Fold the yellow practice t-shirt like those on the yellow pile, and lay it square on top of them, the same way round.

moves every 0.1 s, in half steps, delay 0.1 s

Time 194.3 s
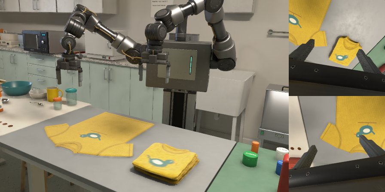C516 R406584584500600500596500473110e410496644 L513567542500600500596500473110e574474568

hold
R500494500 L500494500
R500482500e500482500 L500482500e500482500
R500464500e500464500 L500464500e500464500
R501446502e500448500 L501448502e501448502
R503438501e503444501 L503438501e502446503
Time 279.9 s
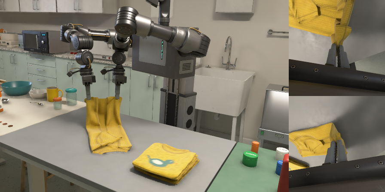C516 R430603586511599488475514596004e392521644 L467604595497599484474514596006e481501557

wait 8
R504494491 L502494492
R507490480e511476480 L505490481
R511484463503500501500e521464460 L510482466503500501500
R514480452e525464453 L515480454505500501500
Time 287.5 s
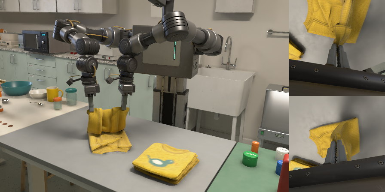C516 R442604542507600502474500597004e402515586 L479604552493600498474500597005e532506530

hold
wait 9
R501504495 L501504495
R503510489503500501500e518496483 L503510489503500501500
R506520478505500501500e531494470 L506520478505500501500
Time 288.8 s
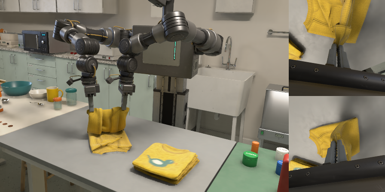C516 R442604542507600502474500597004e402516586 L479604552493600498474500597005e532506530

R506526471508500502500e539498463 L508526470508500502500
R509532467508500502500e540510462 L510534466509500504500
R509534467508502502500 L509534467509500504500
R508536470509502504500 L508536470509500504500
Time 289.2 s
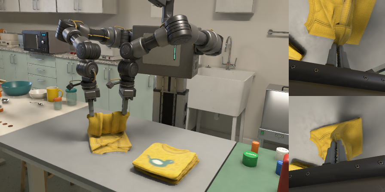C516 R443609537506600506474495596004e408516580 L480609547492600502474496597005e536510526

R508536470509500504500 L506536471511502503500
R508538470509500504500 L507538468511500503500
R508538470509500504500 L508538470511500503500
R507540473512500505500 L509540472511500503500
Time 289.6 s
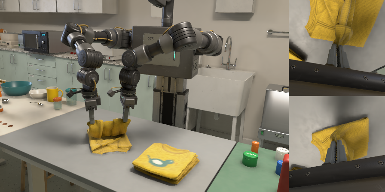C516 R445616532504599512475489596004e417520573 L481616541490599509475489596005e540516522

R505540474512500505500 L506540475512500505500
R506542475514500504500 L506542475512500505500
R507544477514500504500 L506542475514500504500
R507544480514500504500 L506544478514500504500
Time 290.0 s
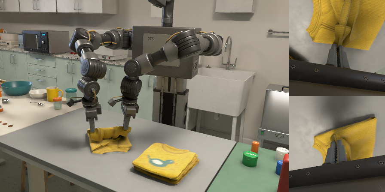C516 R446624526502598520475481595004e430527565 L482624536488598516475481595005e544524519

R505546481512500505500 L505544481512500505500
R503544482509500504500 L506542483509500504500
R504542486509500504500 L505542485508500502500
R504532491e585566494 L503534489508500502500
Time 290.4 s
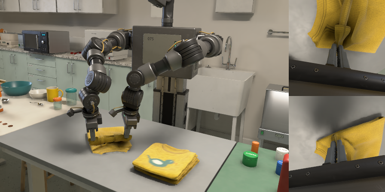C516 R447632523500596528476472593004e447538559 L483632532486596524476473593005e546531517

R503522494e559550498 L501524495
R501512497501500502500 L501512497503500501500
R500508500 L500506500
hold
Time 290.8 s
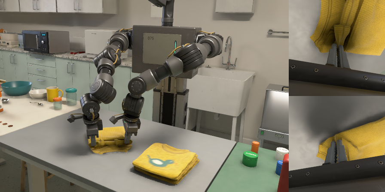C516 R447637521499595531476470592004e459547559 L484637530485595528476469592005e546536518

hold
hold
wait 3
R501502497497500499510 L499500498497500499510
R501502495495500499512e477486500 L500498496495500499500
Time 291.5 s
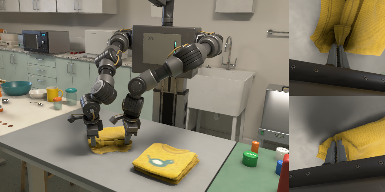C516 R447637521499595531476469592004e460548559 L484637530485595528476469592005e546536518

R500502493491500496500e454476501 L502496492489500497500
R502498487485500495517 L502492487484500496509
R504492479481500495500 L503492482481500495500
R505490474478500494500 L505494481480500493500
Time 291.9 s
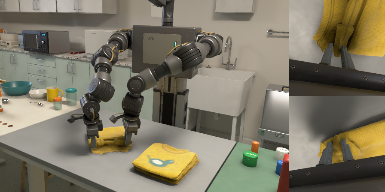C516 R448637520501596526476475594024e453544559 L484637529487597522476475594024e545534518

R508492470478500494500 L508496474478500494500
R509494467478500494500 L508494470478500494500
R507494473481500495500 L507492473481500495500
R505488481484500496500 L506488483484500496500
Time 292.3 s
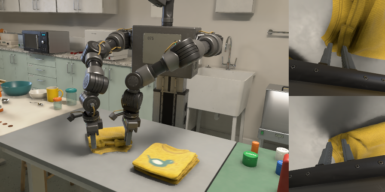C516 R449636514504599513475489596024e441540561 L485635524491599509475489596024e543531519

R502478492488500495500 L502478492487500498500
R502470499491500496497 L499472498492500498497
R501470502494500497500 L498470501495500499500
R499474503495500499494 L499476503496500498495
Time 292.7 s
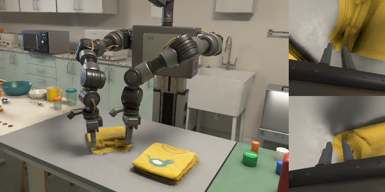C516 R449632512506600504475498597024e433537564 L486632522493600500475498597024e542527520

R498484508 L500482507496500498500
R495486512496500498500 L499488514496500498500
R495490519496500498500 L496490521495500499500
R492492526495500499496 L492492526496500500496
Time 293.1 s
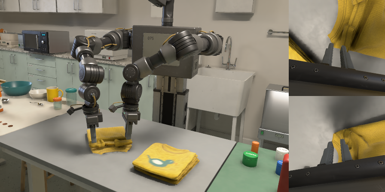C516 R449629513507600501474501597018e428534566 L486628523494600497475501597019e540523521

R493494532 L490494531496500500500
R493496532497500499500 L492496530497500499500
R495496526497500499500 L493498527496500498500
R496498521497500499500 L495498519e484492512
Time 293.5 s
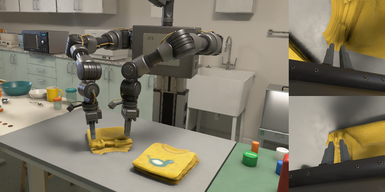C516 R448627518508600498475504597014e420533571 L484627528494600494475504597015e538522523

hold
R499500505 L500500504
hold
hold
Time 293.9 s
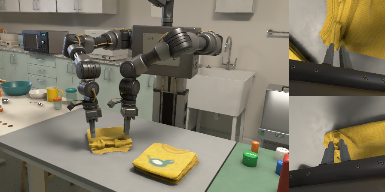C516 R447627521508600497475505597014e417533573 L483627531495600493475505597015e536522524

hold
R499500505 L500500507
R496502514497500499497 L496500514497500499497
R494504522495500499500 L494504522496500498500
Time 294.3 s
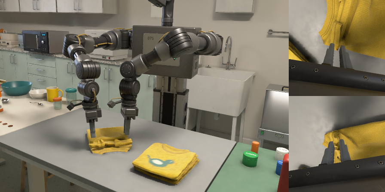C516 R447627521508600497475505597014e416533573 L484627531495600493475505597015e536522524

R493506527493500500500 L492506526495500499500
R491510528493500500500 L493510527494500497500
R495512526493500500497 L495512526494500497497e480516514
R496516521493500500500 L497516518494500497500e484526509
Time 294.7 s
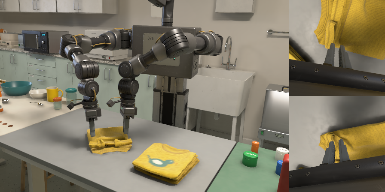C516 R446628526508599493475509596011e411534577 L482628536496599490475508596012e532522527

R498516513 L496518514e491530505
R500524507497500499500 L499522505497500499500e495530503
R499528503 L499526503e498534501
R500528500 L500528500e502538499
